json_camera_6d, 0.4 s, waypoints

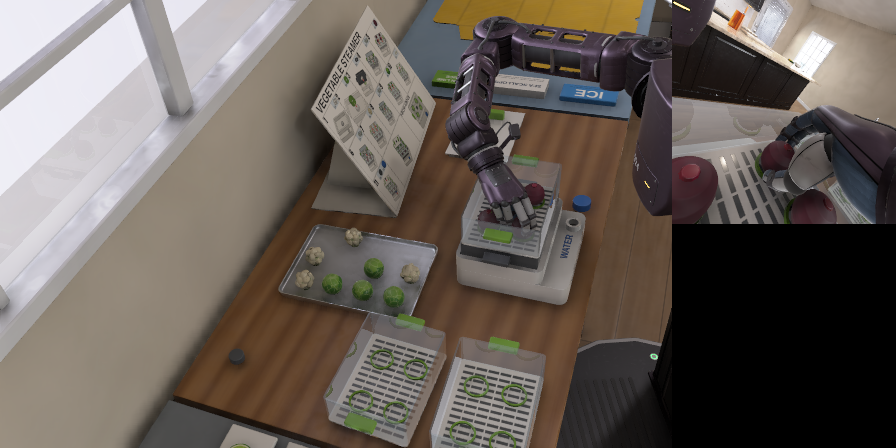R 331 0 1313, 36 83 42, 20 37 -91, 32, tips 13 17 104, 20 61 105, 5 61 105, -9 36 47, -19 35 43. Base. Camera 1057, -13 -73 -67
{"arm": {"position": [0.331, 0.000, 1.313], "rotation": [0.911, -0.412, 0.030, 0.199, 0.375, -0.905], "gripper": 0.032, "thumb": [0.013, 0.017, 0.104], "index": [0.020, 0.061, 0.105], "middle": [0.005, 0.061, 0.105], "ring": [-0.009, 0.036, 0.047], "little": [-0.019, 0.035, 0.043]}, "base": [0.000, 0.000, 0.000]}

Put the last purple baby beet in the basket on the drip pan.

{"arm": {"position": [0.331, -0.001, 1.313], "rotation": [0.910, -0.413, 0.030, 0.199, 0.374, -0.906], "gripper": 0.036, "thumb": [0.013, 0.014, 0.104], "index": [0.020, 0.065, 0.105], "middle": [0.005, 0.065, 0.105], "ring": [-0.009, 0.035, 0.047], "little": [-0.018, 0.035, 0.043]}, "base": [0.000, 0.000, 0.000]}
